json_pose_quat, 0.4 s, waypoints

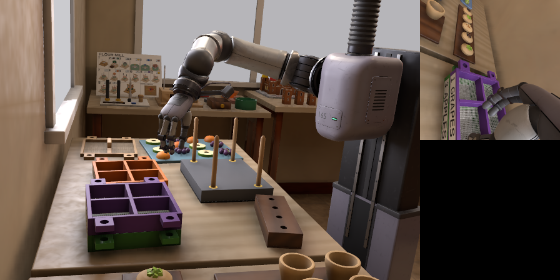R 552 -11 160, 2 0 -100, 83 56 1, 36, tips 13 15 104, 20 64 105, 5 64 105, -8 34 55. Base. Camera 933 831 420, -47 -85 -25, -88 47 7
{"arm": {"position": [0.552, -0.011, 0.160], "rotation": [0.009, 0.468, 0.884, 0.003], "gripper": 0.036, "thumb": [0.013, 0.015, 0.104], "index": [0.020, 0.064, 0.105], "middle": [0.005, 0.064, 0.105], "ring": [-0.008, 0.034, 0.055]}, "base": [0.000, 0.000, 0.000]}

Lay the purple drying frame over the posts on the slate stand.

{"arm": {"position": [0.665, 0.028, 0.100], "rotation": [-0.001, 0.469, 0.883, 0.000]}}
